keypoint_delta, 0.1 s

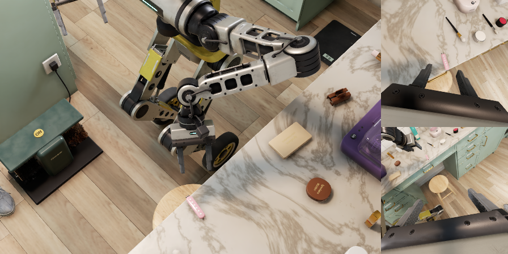R -317 1014 955, 28 67 -69, -95 7 -32, 110. L 0 1131 558, 7 80 -59, -99 0 -12, 60. Camera 1266, -1 86 52, 100 1 0

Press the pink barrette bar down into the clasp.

done
